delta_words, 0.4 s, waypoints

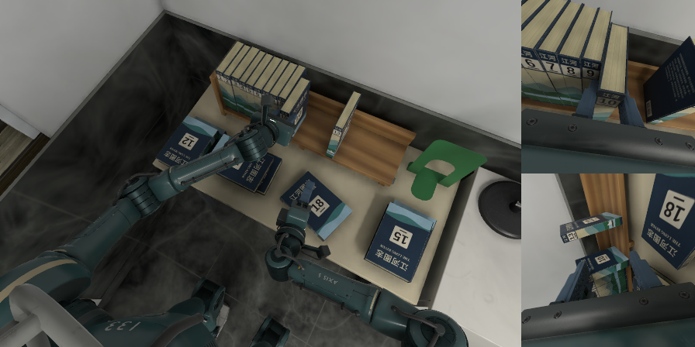R 70 765 250, 35 36 86, -14 93 -34, 62. L 26 739 481, 43 52 74, 86 1 -50, 30. Base. Camera 1695, -6 92 38, 100 7 0

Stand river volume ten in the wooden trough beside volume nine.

R up 1 tipaway 0 L left 1 down 4 tipaway 1 ccw 1 open 12 B500500500
